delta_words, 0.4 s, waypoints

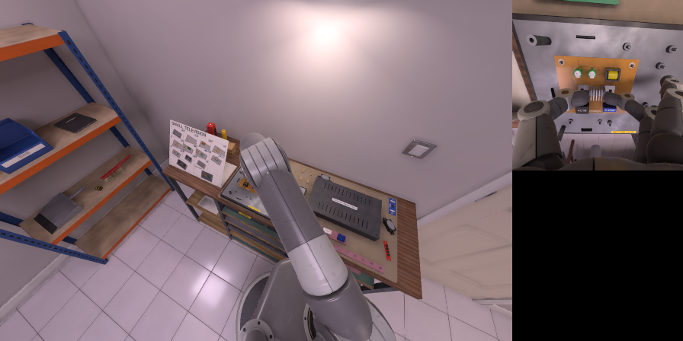R -17 826 574, 3 100 -1, 89 -3 -46, 22, tips 0 -26 158, 30 111 168, 0 20 160, -30 112 168. Base. Head 28 52. Camera 1742, 0 79 62, 100 0 0

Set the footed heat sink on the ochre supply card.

R left 1 tipaway 0 open 1t500499500i500500500m500501500r500501500 B500500500 E499500
